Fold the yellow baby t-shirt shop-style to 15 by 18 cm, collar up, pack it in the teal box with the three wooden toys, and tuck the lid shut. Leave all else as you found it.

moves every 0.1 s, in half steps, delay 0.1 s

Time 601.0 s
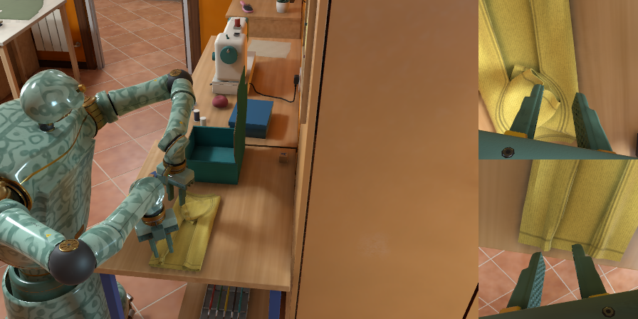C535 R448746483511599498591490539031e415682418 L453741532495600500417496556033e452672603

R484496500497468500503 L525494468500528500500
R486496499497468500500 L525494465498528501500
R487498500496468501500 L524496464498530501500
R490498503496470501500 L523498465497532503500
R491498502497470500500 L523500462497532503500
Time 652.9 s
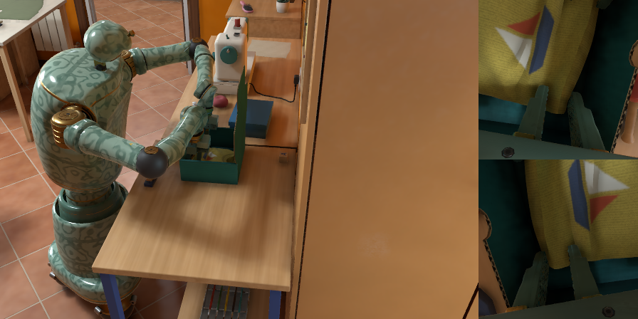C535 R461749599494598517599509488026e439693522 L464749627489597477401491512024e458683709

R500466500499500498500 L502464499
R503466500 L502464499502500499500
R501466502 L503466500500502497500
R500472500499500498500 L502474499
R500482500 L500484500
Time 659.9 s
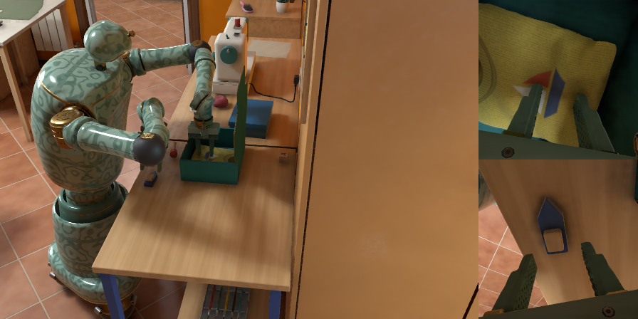C535 R424745582492598480599505486051e438683522 L469750612500600500401500513036e463676682

R497504500499502498500 L498484501
R496510501500504497500 L498464504500500500504
R494514502500504497500 L498446507
R494518502500504497500 L498436513
R495522504 L495436522502496499500
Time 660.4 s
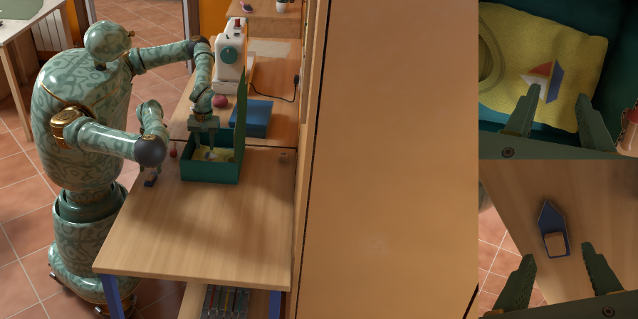C535 R423749582493598480599503483051e439685522 L469740614500600500401500513040e461669684

R497522503 L492440533503494500504
R498522501499500498500 L484450543501492502500
R498522501 L478462551500488500500
R498520501 L467478554500486500500
R498518501 L459488551501488502500
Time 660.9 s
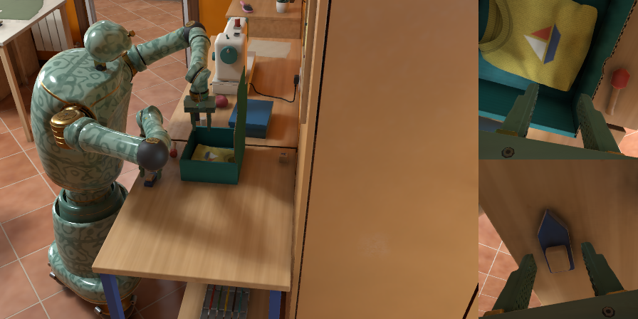C535 R423755582494598480599503483051e440689524 L464728626501600500400501503044e456660697

R498514501 L461496538501492502500
R500508500 L474498525501494502500
L486500512
hold
hold
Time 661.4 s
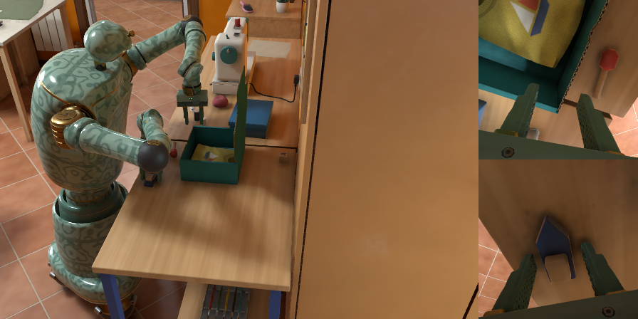C535 R423757582494598480599502483051e440690524 L459727632500600500400500499044e454658702

hold
R498500501500500500495
hold
R500500500500500500495
R499498498
R499498498500500500495
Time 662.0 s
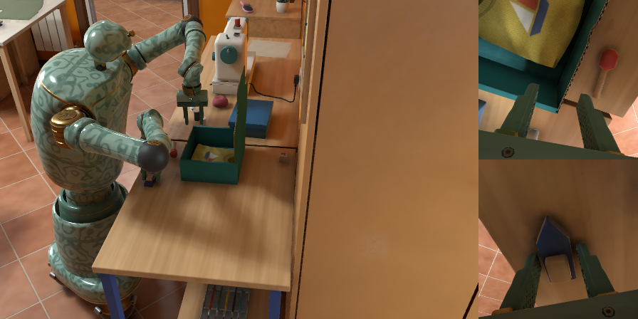C535 R423757583494598480599503483041e440690524 L459727632500600500400500499044e454658702

hold
R498500501500500500495
hold
R498498501500500500495
L498498501
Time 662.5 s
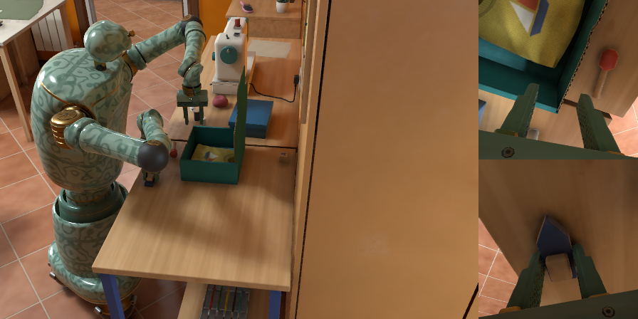C535 R423757583494598480599503483031e440690524 L459727632500600500400500499044e454658702

R500500500500500500495
R500500500500500500504
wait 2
R499480498502500499500 L494500502500498500503
R499460498 L491500505500498500504
R503442497502500499500 L485498507499498498500
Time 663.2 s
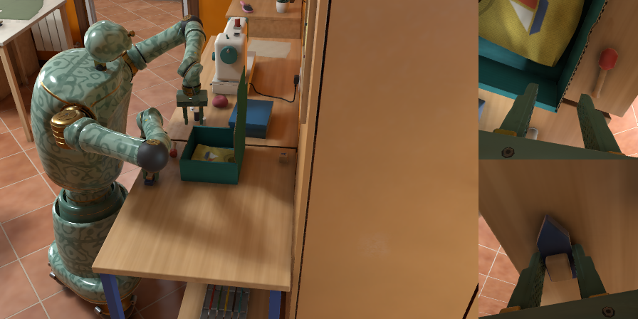C535 R423753582495598481599502483031e440688523 L458727632500600500400500498048e454658703

R507430499503500500500 L479498510500496500500
R514424498506500500500 L474500509500494500500
R523428499507500502500 L469500510
R537436500508500503500 L468500509503496500500
R552446503508498503500 L467500507506496500500
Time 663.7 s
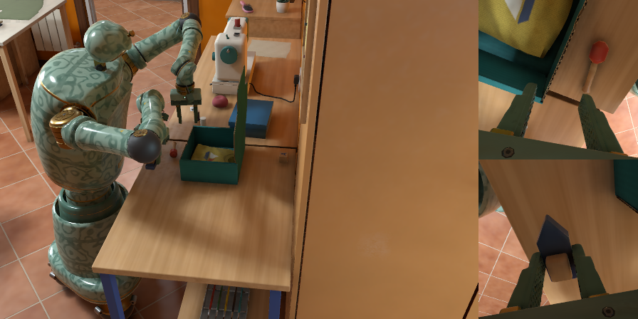C535 R428734582494599486599504483031e435676517 L451727635500600501400501494048e452656705

R562458502508498503500 L468502506506496500500
R569468504505498503500 L471502506
R573482509503498500500 L474502504502498499500
R575494517 L479504500503498497500
R575500523502498496500 L482506494503498497500
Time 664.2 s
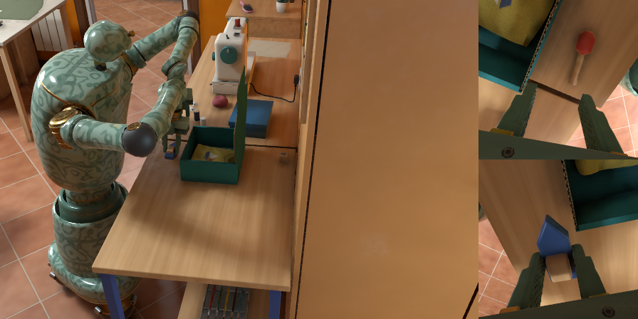C535 R448727584491599491599507485031e435671519 L444728636502600504400502491048e451653702

R574502529 L485506492503498497500
R571502534500498494500 L485508489
R569504538 L487512488502500499500
R566508541499500496500 L487518482502500496500
R560516543497500497500 L487522479
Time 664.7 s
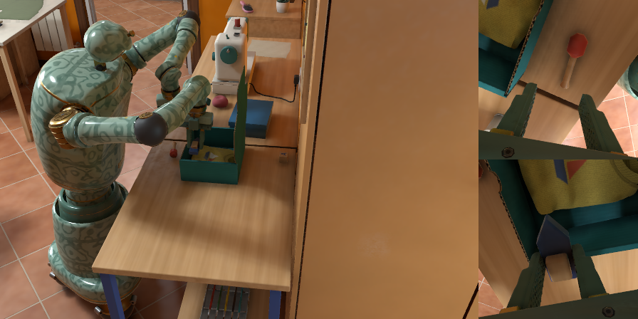C535 R467728593494599491599505486031e441670532 L440732632504600507401505490048e453652695

R549536539496498495500 L489530478
R539556533493498495500 L491540477499500498500
R528568526490500495500 L492544475
R518570521490500495500 L493542477
R510556515492500497500 L496534483499500498500
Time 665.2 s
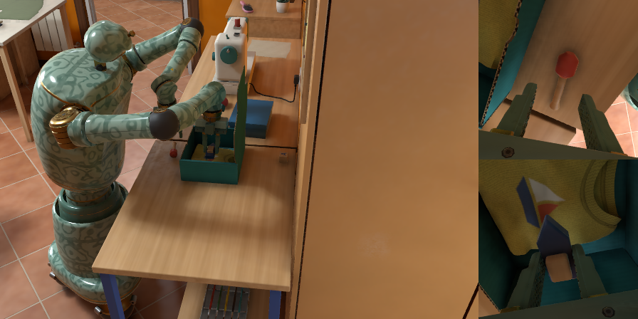C535 R478742600497599484599501487031e447677546 L438742626505600507401506490048e457657684

R505538512e507526520 L498522488
R501518507499500498500e504518507 L498510494
hold
hold
hold
R497502500 L500506500
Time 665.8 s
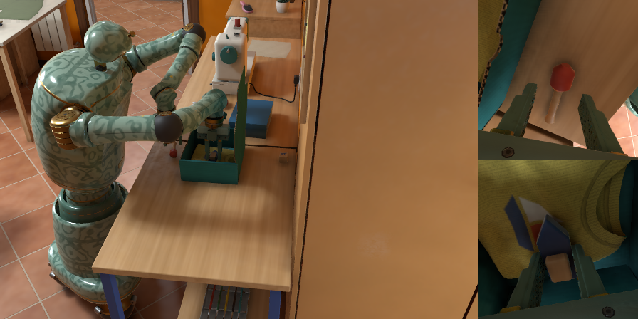C535 R478748602498598481599500487031e448681549 L438745624506600506401506490048e458659682

R498506501 L500516500
R500510500 L499526498500500497500
R500514500 L499530498
R498514501 L499532498
R498514501 L500532497499500498500
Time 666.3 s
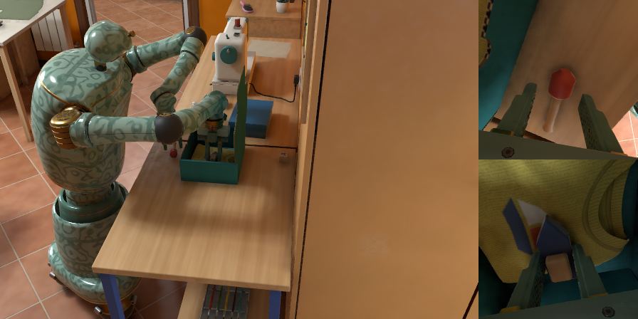C535 R478750602497598481599500487031e448683549 L438751624507600507401508490048e460664679

R500510500 L499526498
R500506500 L499516498
hold
hold
hold
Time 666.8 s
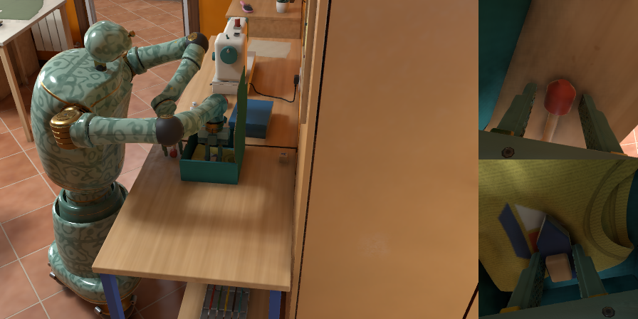C535 R479753602498598481599500487031e448684549 L438757624508600506401508490048e461667678

R497500500500500500515 L499498498500500500495
hold
L498500501500500500495
R500498500
L498498501500500500495
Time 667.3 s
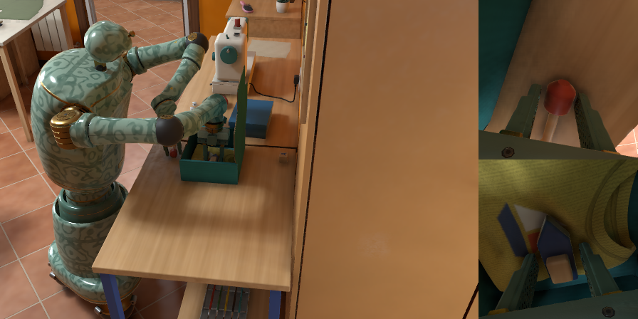C535 R478753602497598481599500487046e448684549 L438757624508600506401508490039e461667678

hold
L500500500500500500495
L500500500
L500500500500500500495
hold
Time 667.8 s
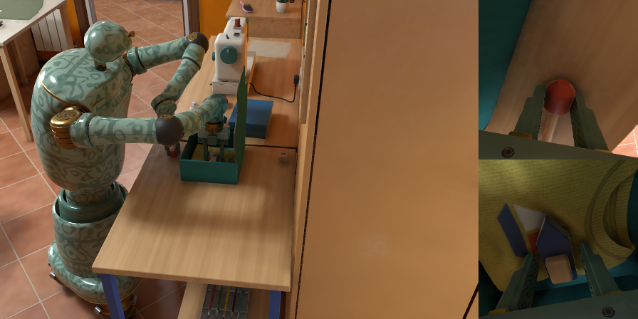C535 R478753602497598481599500487046e448684549 L438757624507600506401508490028e461667678

L497498500502500499495
L497498500502500499504
hold
hold
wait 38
R498478501 L498484501
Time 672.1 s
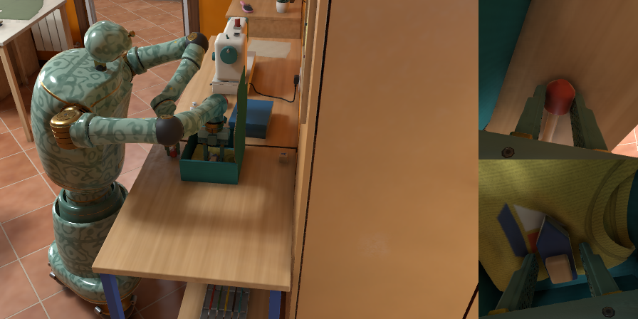C535 R478753602497598481599500487046e448684549 L438757624508599507401509490028e460666677

R498456501502500499500 L497464500
R497434500507500499500 L497444500
R496420498512500498497 L497432500498500501500
R494414490514500498497 L497426497498502504500
R490418479519500497500 L502426496498504507500
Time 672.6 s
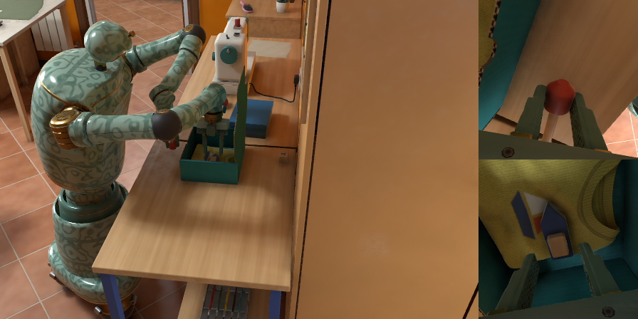C535 R478737602499599488599499487043e446674543 L438744624507600506401508490028e456656682

R490428464524500498500 L508438491498504507500
R491438450524500498500 L514452488497504505500
R491448437524500498500 L523464483497506505500
R491456431523500499497 L531470481495506504500
R490462427523500499500 L534480479495506504500
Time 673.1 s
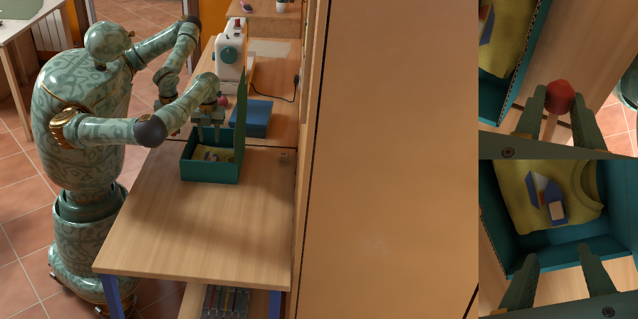C535 R476720589502600510599499487040e436672520 L442729620501600502400502495028e454653687

R492462428523500499500 L537486476497506503500
R496458430524500498500 L539494475497508500500
R500454432524500498497 L542500472497508500500
R508454433523500499500 L545504470497508500500
R519454433521498497500 L547508468499508498500
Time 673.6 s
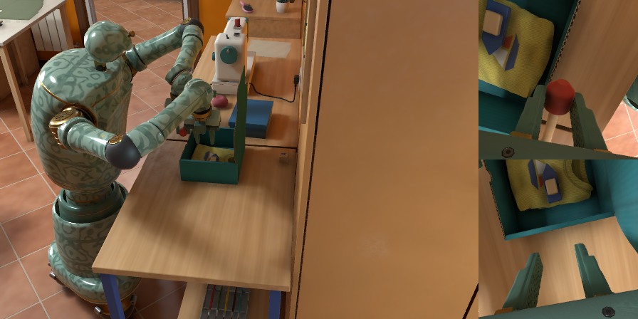C535 R475708570505595532599500487037e421674502 L453728613499600500400499502028e457658684

R529454438521498497500 L544514468499508498500
R536452446524500498500 L541518468499508498500
R548450467524500498500 L533534471499508498500
R558450485524500498500 L524554479499508498500
R561460503521500497500 L515572487500506497500
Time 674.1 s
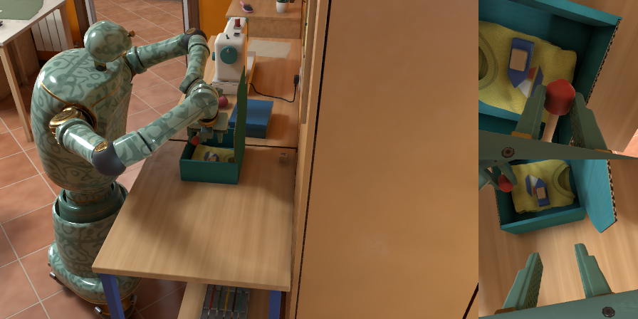C535 R485695556507585552599500487037e420674501 L463734605499600499400499510028e460667676

R556470510516502497500 L508578491502504499500
R542480512510502499500 L502562496
R526488512506500498500 L499542498
R512494508 L497528500
L497520500
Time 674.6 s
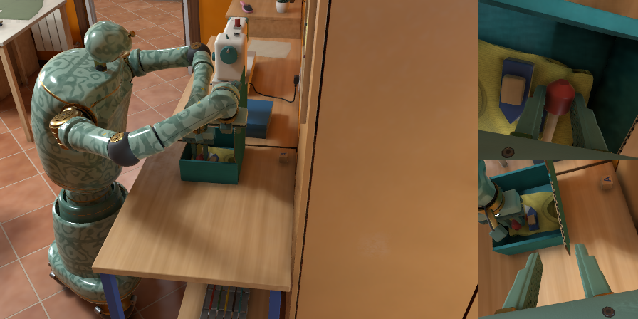C535 R497689558508579561599500487037e427672508 L465751603500600500401500512028e463677673

L498510501
R498500501
hold
hold
L500500500502500499515
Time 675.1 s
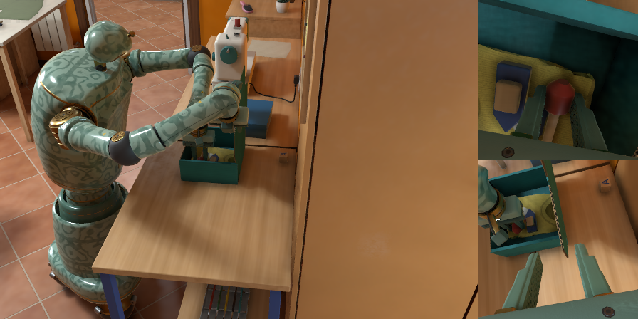C535 R497689558508579561599500487037e427673508 L465753603500600500401500512027e463678673

hold
L498498501
hold
hold
hold
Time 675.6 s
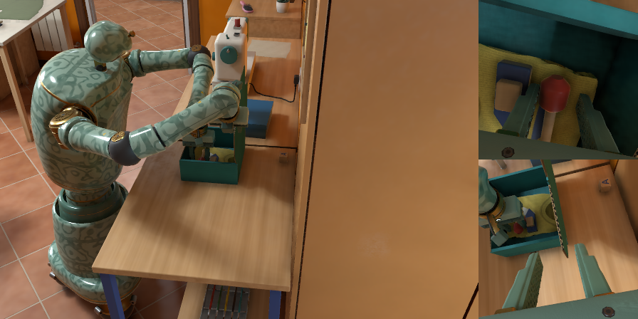C535 R497689558508579561599500487037e427673508 L465753604500600501401500512042e463677673

L499478498497500500500
L499456498496500501500
L497436503493500501500
L498422507490500501500
L501418517488500502500
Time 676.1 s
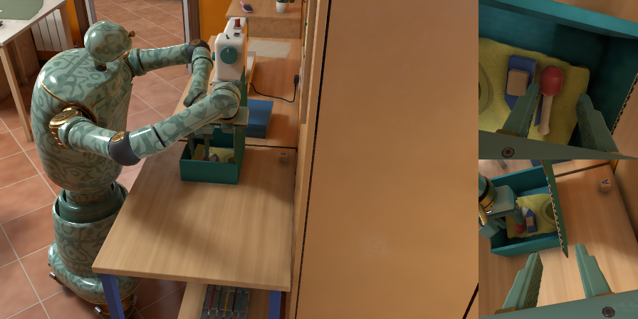C535 R497689558508579561599500487037e427673508 L465740604500600495401501512042e462670677

L505422527486502502500
L509434545484502503500
L514446559483500504497
L515454566484500503497
L516458568486500502500
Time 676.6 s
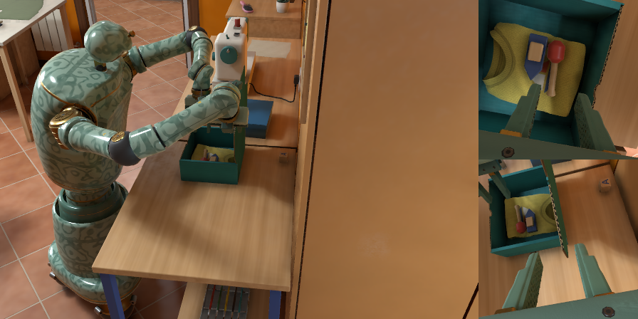C535 R497689558508579561599500487037e427673508 L468723617498598480401500513039e458667699

L519458568486500502500
L521458571486500502500
L524462571488500502500
L527466572490500503500
L531468571491500502500
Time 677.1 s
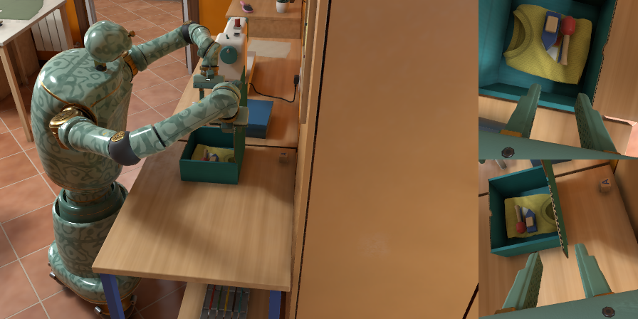C535 R497689558508579561599500487037e427673508 L475712636496595468401500513039e450670720

L533468569490500501497
L536468567490500501500
L540468566491500502500
L548462556488500502500e486494514
L553458544487500500500e494494505
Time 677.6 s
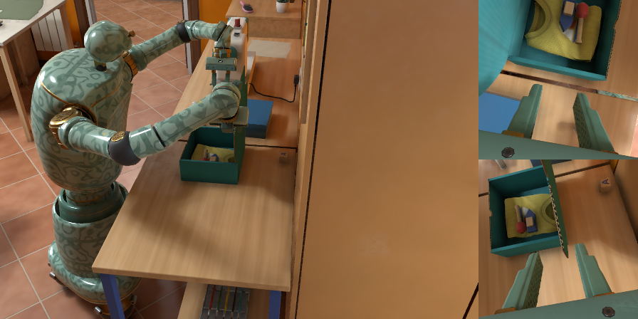C535 R497689558508579561599500487037e427672508 L486703653494591458401500513036e443671729

L559454523486500502500e510490484
Re501502502 L566452504486500502500e525492468
L570450493486500502500e532488451
L569460488486498502500
L556468489489498499500
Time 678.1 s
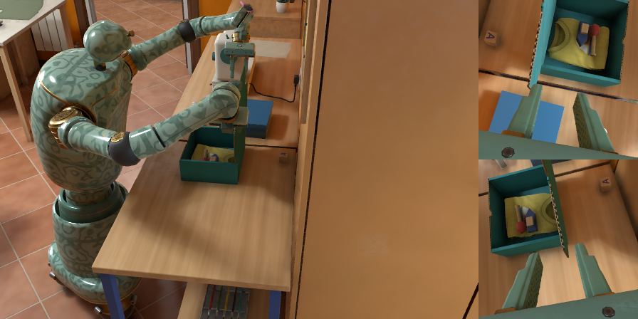C535 R497690558508579561599500487037e427673508 L504691655492584446401499513036e450669720

L535478491494500500500
L516488494497500500500
hold
hold
hold
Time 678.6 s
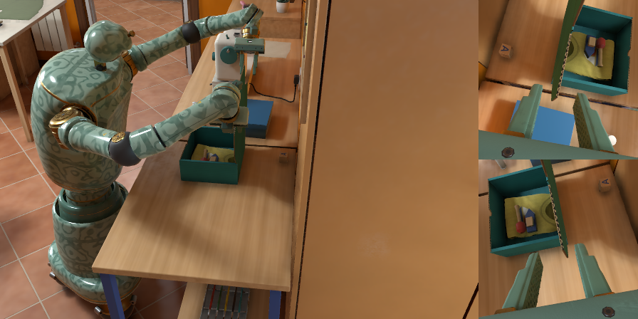C535 R497689558508579561599500487037e427673508 L509688654492582443401500513036e452668715

hold
hold
R501506507500500500497 L498508494500500500497e507518499
R502516514500500500494 L497518487500500500495
R504526523 L497528479
R503530529500500500497 L495532473500500500497
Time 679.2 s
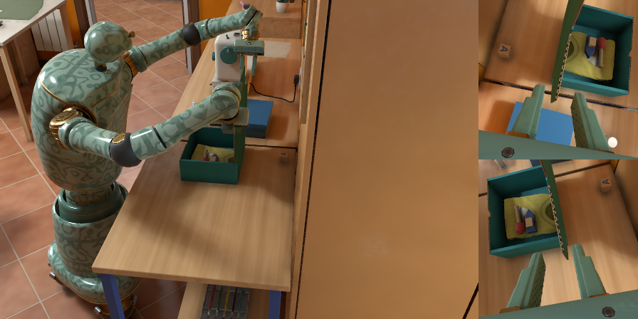C535 R498692560508579561599500487031e428675508 L509691652492582443401500513031e453672715

R502534530 L494536471
R503536529500500500497 L495538470499500498497
R506534529 L495536470
R503532529 L495534473
R503524521 L495528478
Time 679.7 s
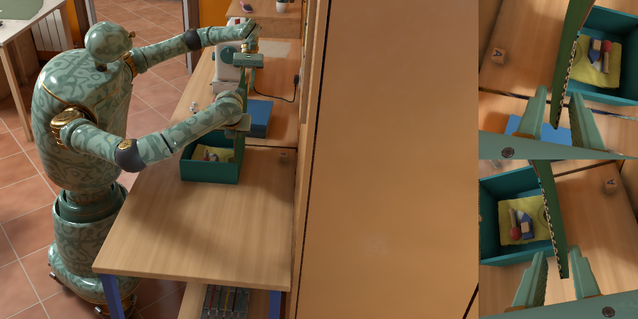C535 R499702568508579561599500487025e430681510 L508701644493582443401500513025e455677715

R502516514 L498518486
R499506508 L498508494
hold
L497498500
hold
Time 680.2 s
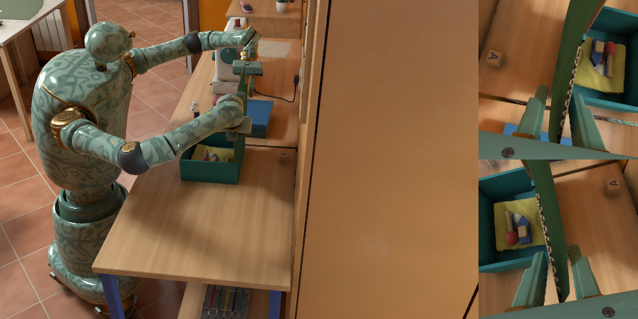C535 R499705571508579561599500487025e431682510 L508705642493582443401500513025e455679714

hold
hold
R499498498500504500495 L498498501500496500495
R497498500500510500500 L497498500500492500500
R496500501500514500500 L497498500500486500495
R496500501500516500495 L496498501500482500495
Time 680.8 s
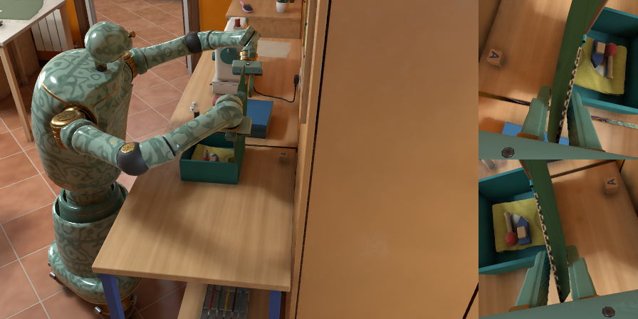C535 R499705571511579561598500482020e430683509 L507705641495582443400500509017e454679716

R497498500500522500500 L496498501500478500495
R496498501500526500497 L496498501500474500500
R493498501500530500500 L493498501500472500500
R490498501500532500500 L490498501500470500500
R488498502500532500500 L490498501500468500500
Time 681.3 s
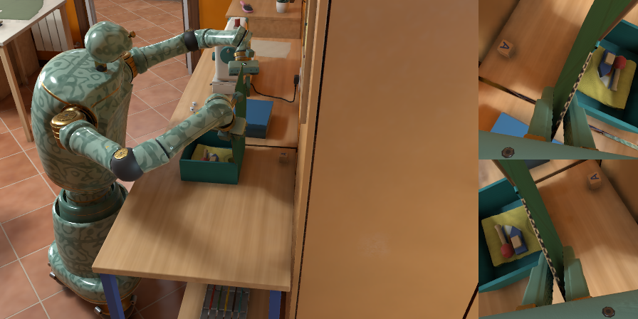C535 R498705571525579557592500460012e425684504 L506705642509582444401500485013e451678722

R490498503500532500497 L492498499500468500500
R491500505500532500509 L490498498500468500500
R491500505499532498500 L489498496499468498500e486480512
R490498506499532498500 L489498496499468498500
R491498508500532500500 L488496495500468500500
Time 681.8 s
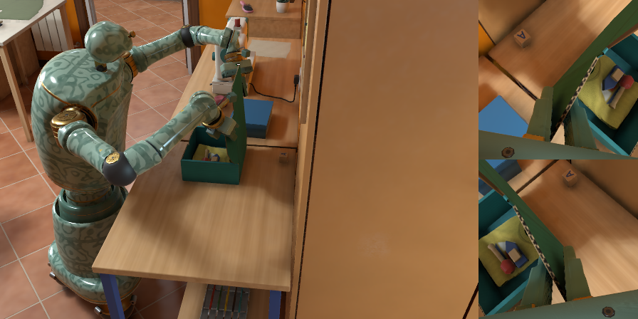C535 R496705572541579547576500435013e421684501 L504705641526582449410500456013e447674726

R492500506500534500500 L489500493500468500500
R494500508500534500500 L491500492500468500500
R492498509500532500500 L489498493500468500500
R491498511499532498500 L488498492500468500500
R491500511497534500500 L489500491500468500500
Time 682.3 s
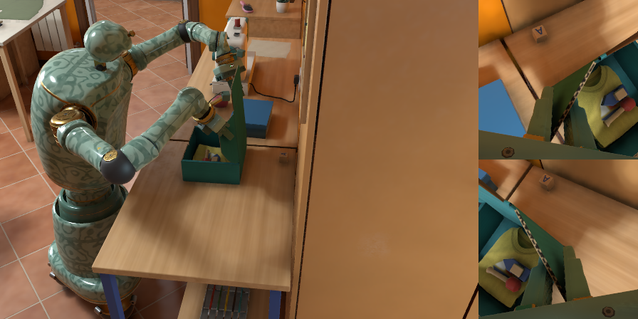C535 R494705574553578533553501415013e422682501 L502705640540582458428500431013e446669726

R493500511498534501500 L491500489500468500500
R493498511500532500500 L492498491502468499500
R495498512500532500500 L491498489502466499500
R495500512498534501500 L491498489500466500500
R495500512497532500500 L494500490500470500500
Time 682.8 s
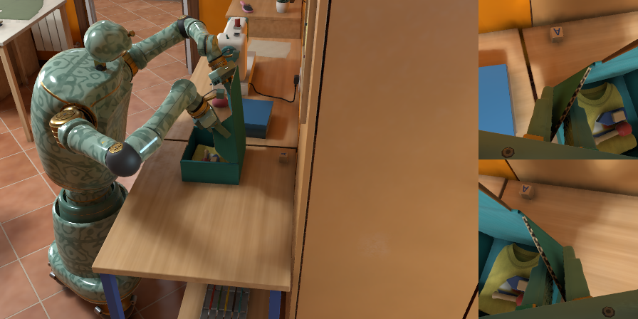C535 R492705576560578516524501403013e426677507 L500705638551582472452500412013e447663720

R497500508497520500500 L496500493501482502500
hold
L499498498502498499500
hold
R498498501500500500500
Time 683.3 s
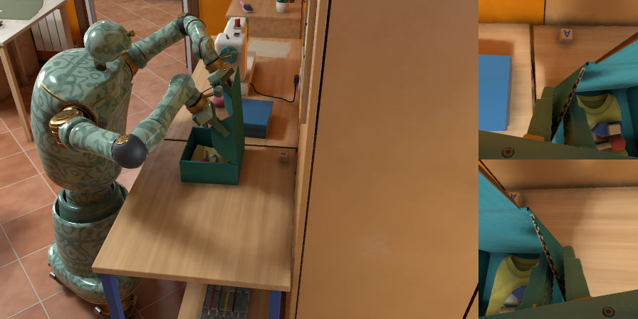C535 R492705578561579508513500401012e428675509 L499705637554581479463500407013e448660718

hold
L498498501500500500500
hold
R498498501499502498503 L497500497500498500503
R498500504499502496500 L495500494499496496500
